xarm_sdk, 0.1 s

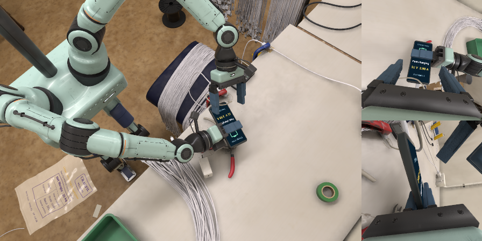R 500 311 80, 27 90 -34, 27 27 92, 13. L 449 325 159, 44 -42 -79, -27 -90 33, 94. Camera 690 -8 986, -35 21 -91, 71 69 -12
right.set_servo_cartesian([499.5, 310.8, 79.8, 110.1, -10.0, 159.9])
right.set_gripper_position(115)
left.set_servo_cartesian([448.7, 325.3, 158.7, 157.1, -31.1, -4.4])
left.set_gripper_position(850)

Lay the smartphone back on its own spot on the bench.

right.set_servo_cartesian([499.5, 310.7, 80.7, 110.1, -10.1, 159.9])
right.set_gripper_position(0)
left.set_servo_cartesian([450.5, 323.2, 158.7, 157.1, -31.2, -4.4])
